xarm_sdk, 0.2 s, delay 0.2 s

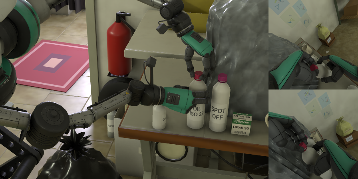R 639 300 132, 42 85 -32, 90 -44 2, 48, tips 16 15 124, 23 78 125, 6 78 125, -10 43 56, -22 42 51. L 638 299 199, 1 0 -100, -95 30 -1, 16, tips 20 -33 124, 21 -63 125, 4 -65 125, -13 -59 122, -28 -61 109. Camera 723 -959 872, -20 84 -50, 98 22 -1
right.set_servo_cartesian([638.6, 300.4, 131.9, 177.3, -71.1, 66.3])
right.set_gripper_position(424)
right.move_thumb(16.0, 15.4, 124.3)
right.move_index(23.4, 78.5, 125.1)
right.move_middle(6.3, 78.0, 125.3)
right.move_ring(-10.5, 43.0, 56.0)
right.move_little(-22.0, 41.6, 51.0)
left.set_servo_cartesian([637.5, 298.6, 199.3, -179.6, 0.3, -107.7])
left.set_gripper_position(146)
left.move_thumb(19.5, -32.5, 123.6)
left.move_index(20.7, -62.8, 125.3)
left.move_middle(3.8, -65.2, 125.5)
left.move_ring(-12.7, -59.3, 122.0)
left.move_little(-27.5, -61.0, 109.1)

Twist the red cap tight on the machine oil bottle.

right.set_servo_cartesian([638.2, 300.6, 132.0, 177.3, -71.2, 66.6])
right.set_gripper_position(291)
right.move_thumb(17.7, 52.5, 113.2)
right.move_index(21.7, 59.0, 121.1)
right.move_middle(5.5, 58.4, 119.2)
right.move_ring(-10.7, 43.3, 55.9)
right.move_little(-21.6, 41.6, 51.0)
left.set_servo_cartesian([636.8, 299.6, 198.7, -180.1, 0.6, -120.5])
left.set_gripper_position(6)
left.move_thumb(14.3, -62.4, 110.4)
left.move_index(20.0, -43.9, 118.3)
left.move_middle(4.8, -53.2, 120.5)
left.move_ring(-12.7, -59.3, 122.1)
left.move_little(-27.5, -60.9, 109.2)
